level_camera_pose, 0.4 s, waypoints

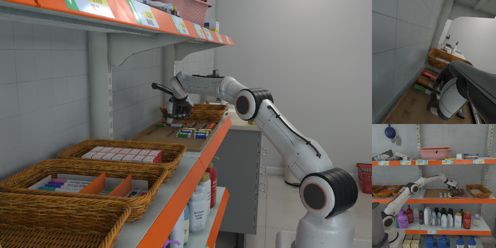R -73 335 1715, -25 93 25, 21 -21 96, 3, tips 24 49 155, 25 84 157, 9 62 105, -14 57 94, -30 56 85. Base. Camera 357, 0 19 98, 100 -1 0
R482584679475593525521479596003t500500500i500500500m500500500r500500500l500500500 B500500500

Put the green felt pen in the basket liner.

R481587679475593526521479596002r500501501l501500500
